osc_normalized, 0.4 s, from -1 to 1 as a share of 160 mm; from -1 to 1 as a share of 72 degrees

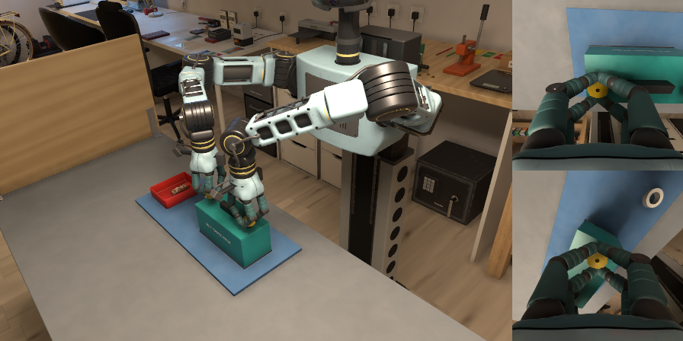R 489 -76 131, 1 0 -100, -87 -49 -1, 0, tips 19 -6 129, 19 7 129, -19 5 128, -19 -5 128. L 485 81 129, 0 0 -100, 4 -100 0, 0, tips 19 6 129, 19 -6 129, -19 -6 129, -19 6 129. Base. Camera 916 725 753, -49 -68 -53, -78 62 -8

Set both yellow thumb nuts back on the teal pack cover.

[-0.001, 0.002, -0.022, 0.000, 0.001, -0.493, 1.00, 0.000, 0.000, 0.000, 0.000, 0.000, 0.000, 0.000, 0.000, 0.000, 0.000, 0.000, 0.000, -0.002, 0.000, -0.023, 0.000, 0.001, -0.492, 1.00, 0.000, 0.000, 0.000, 0.000, 0.000, 0.000, 0.000, 0.000, 0.000, 0.000, 0.000, 0.000, 0.000, 0.000, 0.000]
